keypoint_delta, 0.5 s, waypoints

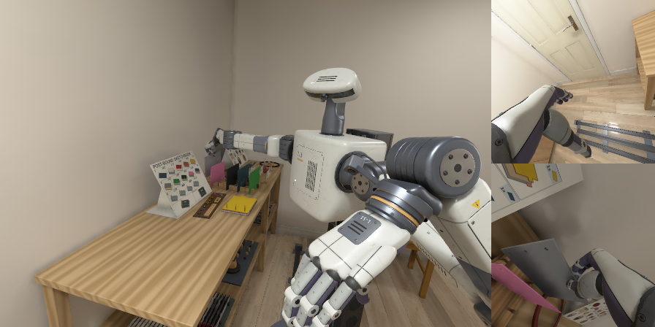R -211 377 1675, 20 82 54, -94 0 35, 0, tips 15 42 124, 23 55 125, 7 55 125, -10 40 63, -21 39 57. L 125 257 267, 0 100 0, 95 0 32, 96, tips 15 12 123, 21 -106 124, 4 -106 125, -13 -107 122, -28 -104 102. Base. Camera 590, 1 25 97, 100 -5 0

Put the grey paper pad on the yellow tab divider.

R500389469538489491539496492t508545470i495476487m497477485r500500495l500500497 L500500500 B500500500
